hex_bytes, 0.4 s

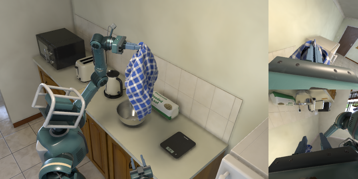R 36 1056 860, -23 -6 97, -96 19 -22, 44. L 30 499 1083, 98 5 -19, -19 1 -98, 3. Camera 1321, 1 57 82, 100 -2 0

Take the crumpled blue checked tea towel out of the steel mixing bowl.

7EA78981F9095309B79A58158117FC800800800F9F
